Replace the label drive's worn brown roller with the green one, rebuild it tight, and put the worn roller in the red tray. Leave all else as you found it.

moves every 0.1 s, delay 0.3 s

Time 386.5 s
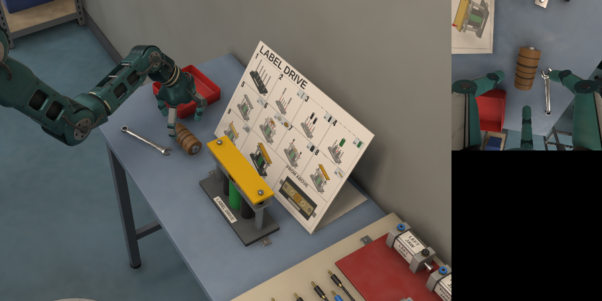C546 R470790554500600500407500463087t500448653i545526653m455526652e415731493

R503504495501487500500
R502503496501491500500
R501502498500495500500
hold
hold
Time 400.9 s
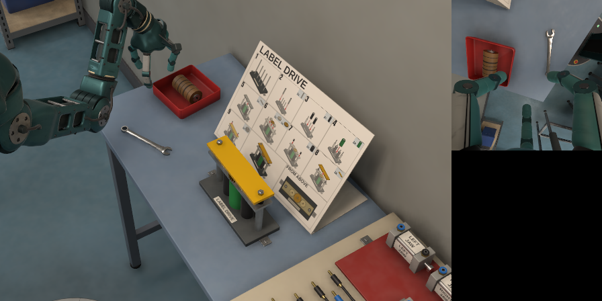C546 R452764575500600500408500461080t500452653i542524652m459524652e418752524

done
